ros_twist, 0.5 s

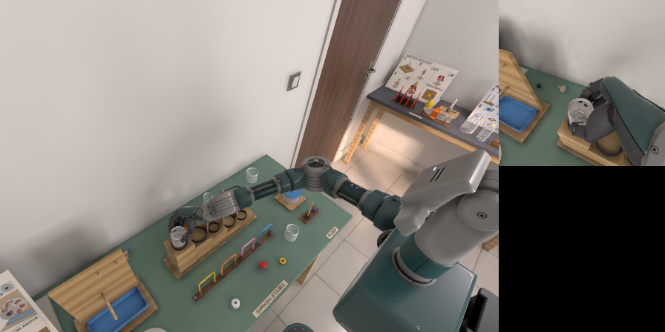R 607 198 196, -4 56 -83, 100 9 2, 41, tips 15 20 124, 21 75 125, 4 76 125, -12 70 122, -27 72 109. Base. Camera 138 408 1005, 47 -54 -69, -70 -71 8

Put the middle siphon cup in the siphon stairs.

twist: {linear: {x: -0.001, y: -0.001, z: -0.024}, angular: {x: 0.00, y: 0.00, z: 0.00}}
gripper: {position: 0.026}
thumb: {thumb_x: 0.000, thumb_y: 0.000, thumb_z: 0.000}
index: {index_x: 0.000, index_y: 0.000, index_z: 0.000}
middle: {middle_x: 0.000, middle_y: 0.000, middle_z: 0.000}
ring: {ring_x: 0.000, ring_y: 0.000, ring_z: 0.000}
little: {little_x: 0.000, little_y: 0.000, little_z: 0.000}
cmd_vel: {linear: {x: 0.000, y: 0.000}, angular: {z: 0.000}}
